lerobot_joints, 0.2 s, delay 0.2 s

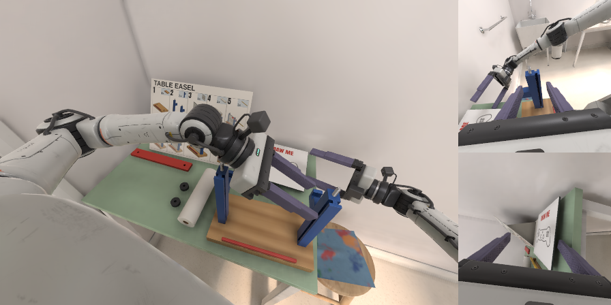R joints 62 15 -87 27 -6 64 -28, 636 -15 77, 19 97 -17, 2 -18 -98, 128. L joints 61 54 -64 131 -98 44 -6, 386 -7 226, 20 -82 -53, -97 -23 0, 62. Torso joints 332. Base. Camera 141 40 544, 62 35 -70, 49 -87 0
{"right_j1.pos": 62.2, "right_j2.pos": 15.3, "right_j3.pos": -87.5, "right_j4.pos": 26.7, "right_j5.pos": -6.5, "right_j6.pos": 64.2, "right_j7.pos": -27.7, "right_grip.pos": 100, "left_j1.pos": 60.7, "left_j2.pos": 53.7, "left_j3.pos": -64.5, "left_j4.pos": 131.3, "left_j5.pos": -97.5, "left_j6.pos": 44.2, "left_j7.pos": -5.6, "left_grip.pos": 49, "t1.pos": 331.7, "forward.pos": 0.0, "left.pos": 0.0, "turn_left.pos": 0.0}

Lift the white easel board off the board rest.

{"right_j1.pos": 61.9, "right_j2.pos": 14.5, "right_j3.pos": -87.3, "right_j4.pos": 29.6, "right_j5.pos": -6.9, "right_j6.pos": 60.5, "right_j7.pos": -27.4, "right_grip.pos": 100, "left_j1.pos": 60.6, "left_j2.pos": 53.7, "left_j3.pos": -64.4, "left_j4.pos": 131.3, "left_j5.pos": -97.4, "left_j6.pos": 44.2, "left_j7.pos": -5.7, "left_grip.pos": 49, "t1.pos": 331.6, "forward.pos": 0.0, "left.pos": 0.0, "turn_left.pos": 0.0}
